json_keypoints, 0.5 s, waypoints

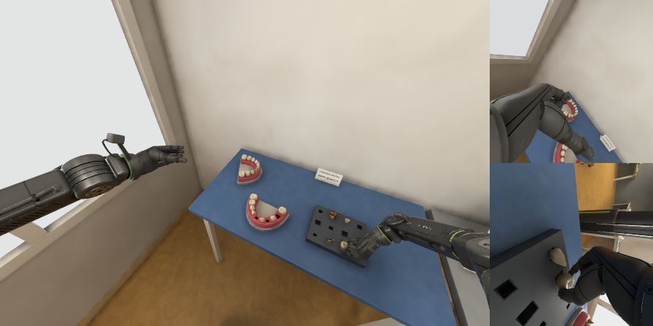R 440 -373 47, 45 53 -72, -88 40 -26, 15, tips 13 19 104, 12 56 105, 6 37 54, -8 34 49, -18 33 44. L 505 207 430, 37 -89 -26, -85 -44 29, 81, tips 13 10 103, 18 -89 104, 3 -89 105, -11 -90 102, -24 -88 86. Base. Camera 137 5 739, 74 4 -67, 6 -100 0
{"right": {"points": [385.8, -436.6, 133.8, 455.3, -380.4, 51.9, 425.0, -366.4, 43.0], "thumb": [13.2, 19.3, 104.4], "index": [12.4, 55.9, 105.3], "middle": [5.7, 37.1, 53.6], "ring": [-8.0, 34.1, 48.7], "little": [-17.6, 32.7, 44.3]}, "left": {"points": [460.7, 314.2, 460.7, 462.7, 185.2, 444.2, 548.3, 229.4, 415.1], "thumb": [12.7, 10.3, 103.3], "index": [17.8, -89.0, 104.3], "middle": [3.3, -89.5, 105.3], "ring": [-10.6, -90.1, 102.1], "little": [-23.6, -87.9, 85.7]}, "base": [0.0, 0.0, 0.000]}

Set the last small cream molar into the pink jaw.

{"right": {"points": [376.9, -418.0, 184.1, 447.9, -368.8, 100.1, 431.2, -358.1, 94.8], "thumb": [13.8, 28.2, 102.5], "index": [13.8, 45.5, 103.3], "middle": [5.7, 37.1, 53.9], "ring": [-8.0, 35.2, 47.6], "little": [-17.2, 32.7, 44.2]}, "left": {"points": [460.4, 314.0, 461.0, 462.4, 185.0, 444.5, 547.9, 229.2, 415.4]}, "base": [0.2, 0.3, 0.000]}
